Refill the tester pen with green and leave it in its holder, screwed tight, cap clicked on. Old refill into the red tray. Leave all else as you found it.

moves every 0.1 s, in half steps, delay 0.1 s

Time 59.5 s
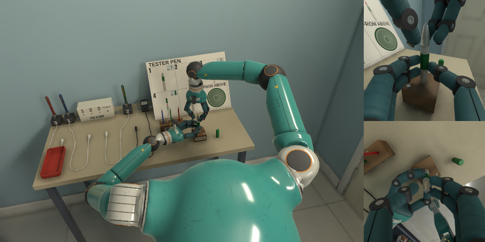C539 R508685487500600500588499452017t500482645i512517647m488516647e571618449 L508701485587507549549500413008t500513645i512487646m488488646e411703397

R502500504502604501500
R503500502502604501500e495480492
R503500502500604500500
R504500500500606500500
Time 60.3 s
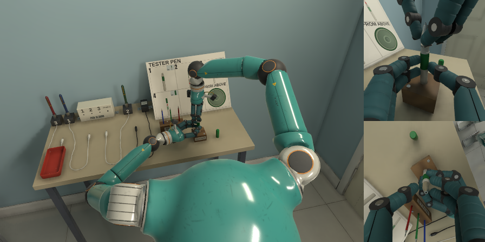C539 R509685487500600500450500414017t500482645i512517647m488516647e570611446 L508701485587507549549500413008t500513645i512487646m488488646e411703397

R504500498500604500500
R502500497502604501500
R502500497503604499500
R500500496500604500500
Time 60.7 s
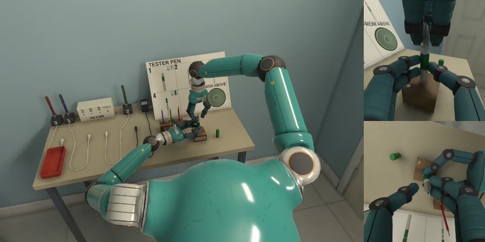C539 R510685486500600500403500475017t500482645i512517647m488516647e568607444 L508701485587507549549500413008t500513645i512487646m488488646e411703398

R499500497500582500500
R501500498500540500500
hold
hold
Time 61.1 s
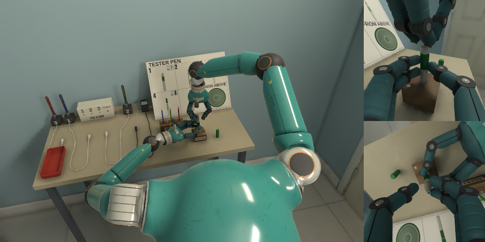C539 R510685486500600500401500512017t500482645i512517647m488516647e566605442 L508701485587507549549500413008t500513645i512487646m488488646e411703398

hold
R499500502t500505500i500495500m500495500
R501500503
Rt500505500i500495500m500495500
Rt500505500i500495500m500495500
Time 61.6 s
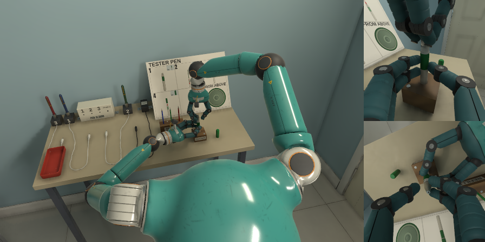C539 R510685486500600500401500512010t500486645i512513647m488513647e566605443 L508701485587507549549500413008t500513645i512487646m488488646e411703398

Rt500505500i500495500m500499500
Rt500505500i500495500m500501500
Rt500505500i500494500
R500500500t500501499i500498499m500496499
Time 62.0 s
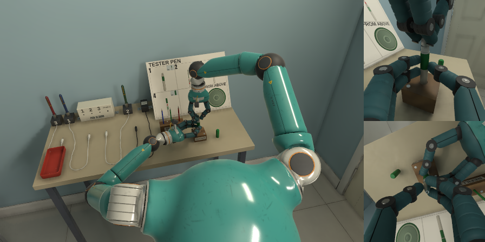C539 R510685486500600500401500512002t500491646i512509647m488513647e566605443 L508701485587507549549500413008t500513645i512487646m488488646e411703398

Rt500504498i500497498m500492497
hold
Rt500505498i500497499m500493498
hold
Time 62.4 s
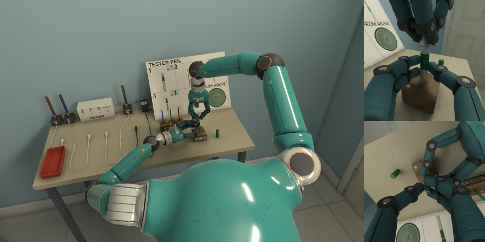C539 R510685486500600500401500512000t500492645i512507646m488510647e566605443 L508701485587507549549500413008t500513645i512487646m488488646e411703398

Ri500497499
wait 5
R500500500500476500500
R499500502500434500500
R500500504498406499500
R500500504498398499500e508516510
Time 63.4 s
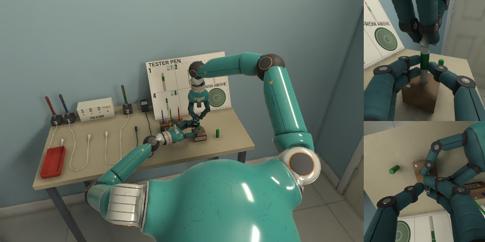C539 R510685487500600500405500470000t500492645i512506646m488510647e568608444 L508701485587507549549500413008t500513645i512487646m488488646e411703398

R498500503500394500500
R496500502500394500500t500505498i500497499
R496502502498396499500t500506497i500496498m500494498
R496500502498396499500t500507497
